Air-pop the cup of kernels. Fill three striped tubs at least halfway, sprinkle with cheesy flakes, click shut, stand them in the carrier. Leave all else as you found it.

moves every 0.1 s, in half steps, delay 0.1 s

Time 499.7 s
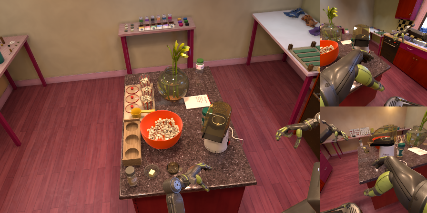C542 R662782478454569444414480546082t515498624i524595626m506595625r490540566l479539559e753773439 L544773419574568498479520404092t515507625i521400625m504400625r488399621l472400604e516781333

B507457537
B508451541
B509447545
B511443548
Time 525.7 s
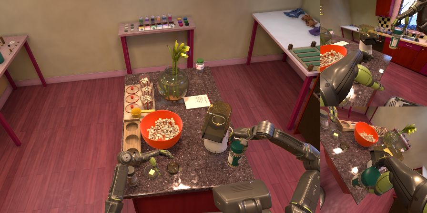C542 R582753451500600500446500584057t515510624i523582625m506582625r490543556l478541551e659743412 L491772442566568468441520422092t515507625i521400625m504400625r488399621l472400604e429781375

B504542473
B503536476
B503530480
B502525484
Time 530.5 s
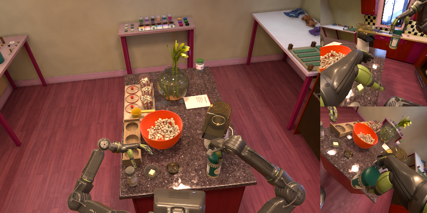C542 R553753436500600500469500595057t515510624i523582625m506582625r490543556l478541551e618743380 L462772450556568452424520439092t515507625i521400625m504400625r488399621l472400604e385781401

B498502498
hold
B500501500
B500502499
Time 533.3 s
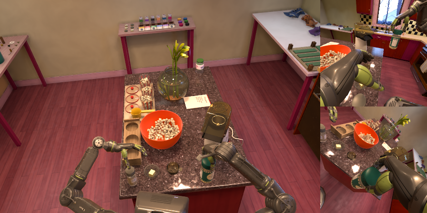C542 R543753430500600500476500597057t515510624i523582625m506582625r490543556l478541551e604743368 L454772450552568449419520444092t515507625i521400625m504400625r488399621l472400604e373781406

B497507496
B496507495
B496508495
B496509494
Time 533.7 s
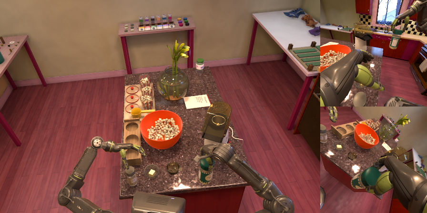C542 R541753428500600500477500597057t515510624i523582625m506582625r490543556l478541551e601743366 L452772450552568448419520445092t515507625i521400625m504400625r488399621l472400604e371781407

B496509494
B495509494
B495509494
B496509494
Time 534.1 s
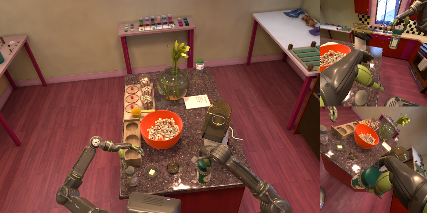C542 R539753427500600500478500598057t515510624i523582625m506582625r490543556l478541551e597743364 L450772450551568447418520447092t515507625i521400625m504400625r488399621l472400604e368781408

B496508494
B496508495
B496507495
B497506496
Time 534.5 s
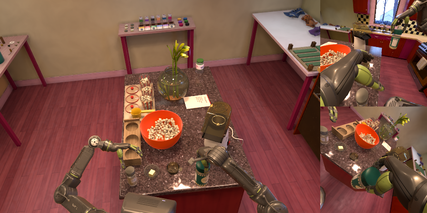C542 R536753425500600500480500598057t515510624i523582625m506582625r490543556l478541551e594743361 L448772450550568446417520448092t515507625i521400625m504400625r488399621l472400604e365781410

B498504497
B499503498
B499502499
hold
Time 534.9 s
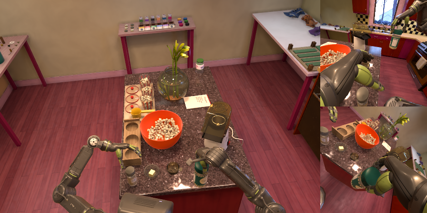C542 R535753424500600500481500598057t515510624i523582625m506582625r490543556l478541551e592743360 L446772450549568446416520449092t515507625i521400625m504400625r488399621l472400604e364781411

B499501499
B499502498
Rt502534493i499484498m500483496 B498504498
B498505497
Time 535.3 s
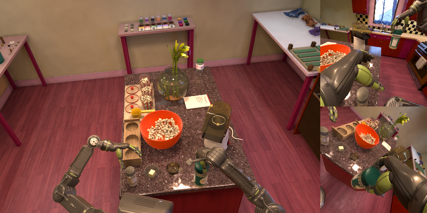C542 R535753424500600500482500598057t515510624i523582625m506582625r490543556l478541551e591743359 L447772450549568445416520449092t515507625i521400625m504400625r488399621l472400604e363781411

B497506496
B497507495
B496508495
B496508494
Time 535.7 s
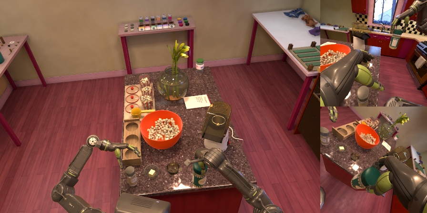C542 R533753423500600500483500598057t515510624i524582625m506582625r490543556l478541551e589743358 L445772450548568445416520450092t515507625i521400625m504400625r488399621l472400604e361781412

B495509494
B495509494
B495509494
B496509494
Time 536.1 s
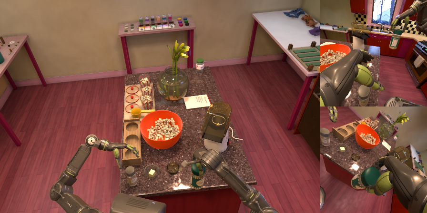C542 R530753422500600500484500599057t515510624i524582625m506582625r490543556l478541551e585743355 L443772450547568444415520452092t515507625i521400625m504400625r488399621l472400604e359781414

B496509494
B496508495
B496507495
B497506496
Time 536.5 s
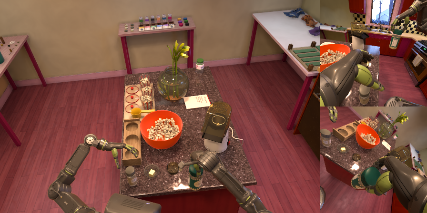C542 R527753420500600500486500599057t515510624i524582625m506582625r490543556l478541551e581743353 L440772450546568443414520453092t515507625i521400625m504400625r488399621l472400604e356781415

B498505496
B498504497
hold
B499501500
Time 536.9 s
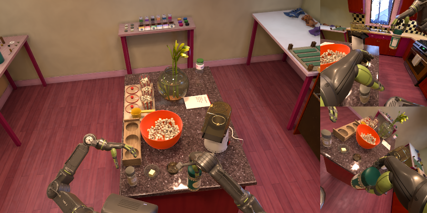C542 R526753419500600500487500599057t515510624i524582625m506582625r490543556l478541551e579743351 L439772450546568443413520454092t515507625i521400625m504400625r488399621l472400604e354781416

hold
B499502499
B499503498
B498505497
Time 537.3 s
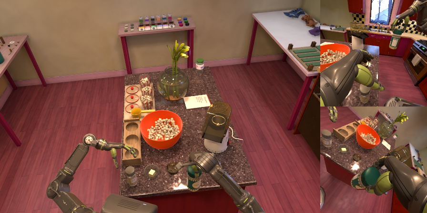C542 R526753419500600500487500599057t515510624i524582625m506582625r490543556l478541551e578743351 L439772450546568443413520455092t515507625i521400625m504400625r488399621l472400604e354781416

B497506496
B497507495
B497507495
B496508495
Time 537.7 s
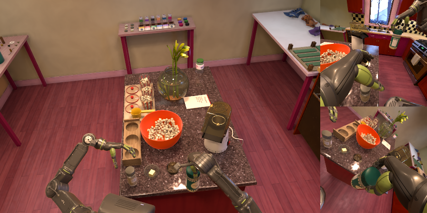C542 R524753418500600500488500599057t515510624i524582625m506582625r490543556l478541551e576743350 L438772451545568442413520456092t515507625i521400625m504400625r488399621l472400604e352781418

B495508494
B495509494
B496509494
B496509494
